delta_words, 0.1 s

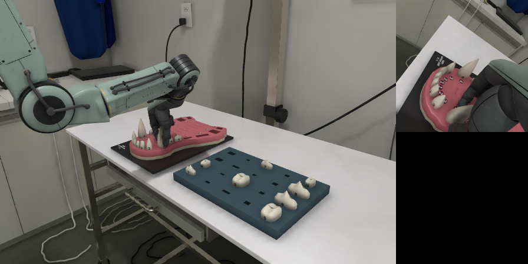R -126 380 885, 0 100 0, -54 0 84, 15, tips 19 32 149, 21 80 150, 9 52 83, -13 49 76. Camera 1209, -1 38 93, 100 3 0

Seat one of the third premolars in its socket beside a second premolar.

R up 22t500500500i500500500m499500503r499500503
